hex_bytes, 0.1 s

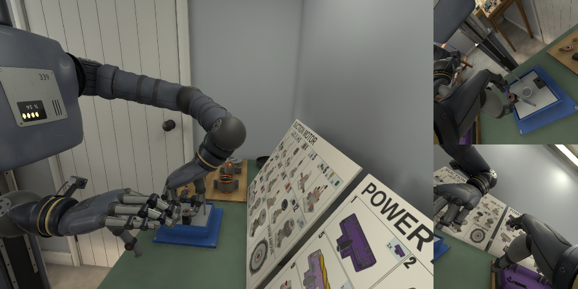R -110 246 313, 77 64 2, 64 -76 -11, 96, tips 15 -12 123, 21 106 124, 4 106 125, -13 107 122, -28 104 102. L -79 295 470, -1 100 1, 99 1 -15, 33, tips 15 -23 124, 23 -71 125, 6 -71 125, -10 -40 66, -21 -39 60. Base. Camera 372, 0 28 96, 100 1 0

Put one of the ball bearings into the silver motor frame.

800800800800800800000800800800800800800800800800800800800800800800801801827800800800A6E800800800800800800800800800800800800800800800800800800
